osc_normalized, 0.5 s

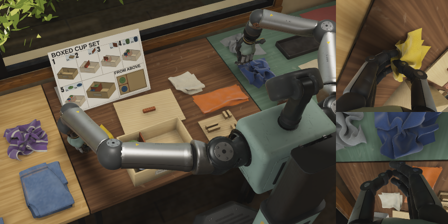R 648 -249 106, 14 0 -99, -99 -1 -14, 0, tips 0 -7 145, 23 3 146, 0 7 148, -23 2 146. L 518 582 31, 17 -27 -95, 48 -82 32, 0, tips 0 12 144, 23 5 144, 0 -6 148, -23 -2 145. Base. Camera -522 772 1554, 55 -30 -78, -42 -91 5

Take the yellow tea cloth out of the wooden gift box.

[0.000, 0.000, 0.000, 0.000, 0.000, 0.000, 1.00, 0.000, 0.000, 0.000, 0.000, 0.000, 0.000, 0.000, 0.000, 0.000, 0.000, 0.000, 0.000, 0.000, 0.000, 0.000, 0.000, 0.000, 0.000, 0.63, 0.000, 0.112, 0.032, 0.000, -0.147, 0.014, 0.000, -0.142, 0.017, 0.000, -0.115, 0.015, 0.000, 0.000, 0.000]
